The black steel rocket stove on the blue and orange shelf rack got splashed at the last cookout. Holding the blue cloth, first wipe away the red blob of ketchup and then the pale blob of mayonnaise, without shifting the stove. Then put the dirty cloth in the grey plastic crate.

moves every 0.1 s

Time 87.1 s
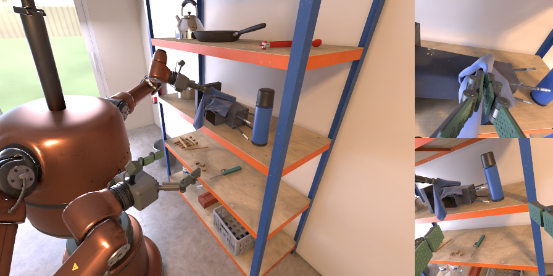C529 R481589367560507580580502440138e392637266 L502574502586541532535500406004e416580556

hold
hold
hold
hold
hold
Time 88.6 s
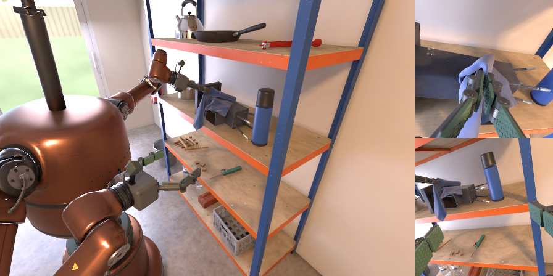C529 R481589367560507580580502440138e392637266 L502574502586541531534500406004e416581556

L480513484491512508500
L479520481489514510500
L481529480488516512500
L484536480489516513500
L488546480489516514500
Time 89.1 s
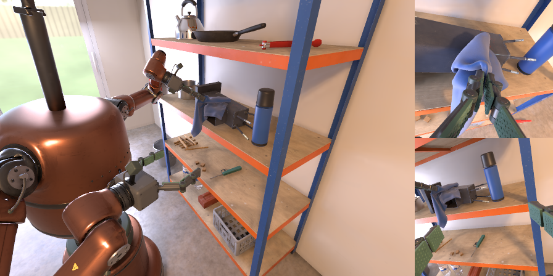C529 R481589367560507580580502440138e392637266 L494582495583554510519490402004e414596556

L492555480490516514500
L495562481491515513500
L498566483491513511500e475555489
L500568485492511508500
L502569487493509505500
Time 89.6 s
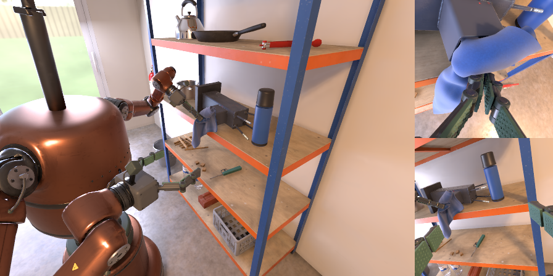C529 R481589367560507580580502440138e392637266 L492609487570569484500478402004e406618552

L502568487494507502500
L502568487494505500500
L502568488494504498500
L503568488494502496500
L503567489495500494500
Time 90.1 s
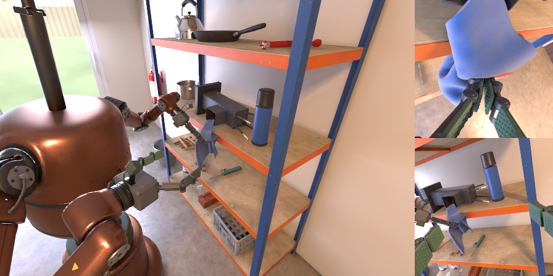C529 R481589367560507580580502440138e392637266 L493638481568568473492469405004e388641541

L502567489495499492500
L501567489494498490500
L501567489494496488500e435530445
L502566490494494486500e439524444
L503563491495494485500
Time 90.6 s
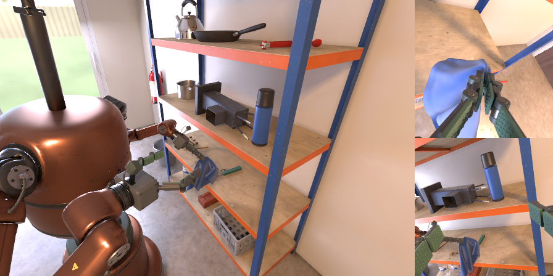C529 R481589367560507580580502440138e392637266 L494666477578555470491463408004e363656520

L503553493495494486500
L502542495497495489500
L501525498498496493500
hold
hold
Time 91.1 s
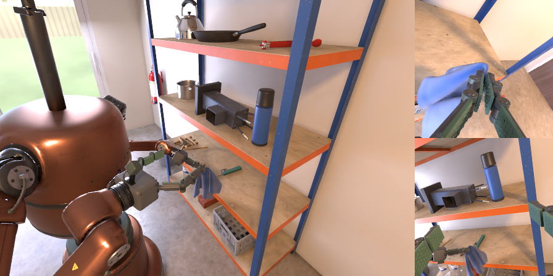C529 R481589367560507580580502440138e392637266 L495682474587541474491460409004e352659509

hold
hold
L500500500
hold
R500501500 L500501500
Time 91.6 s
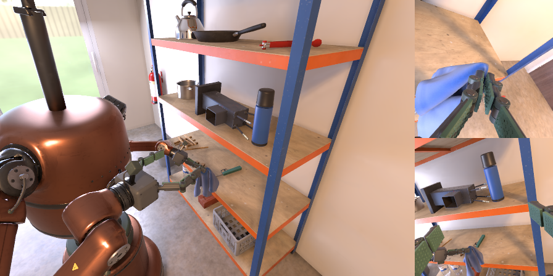C529 R481589367560507580580502440138e392637266 L495682475587542474491460409004e352659509

R500505500e500503498 L500505500e499506496
R501511500e501508497 L500511500e499513490
R501519500e502515496 L500518500e498521486
R501525500e502521496 L500525500e498525486
R501531500e500527496 L500531500e498527488
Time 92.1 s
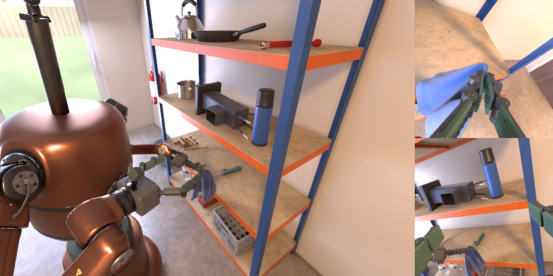C529 R482595367560507579580502439138e392641265 L495688475587542474491461409004e352664505

R501534500500500501500e499530497 L500535500499500500500e499527490
R501533500e500529497 L500533500e499525492
R500528500e502526496 L500528500e499523494
R500526500e503525496 L499526500e499522495
R500526500e503525496 L499525500e499522495
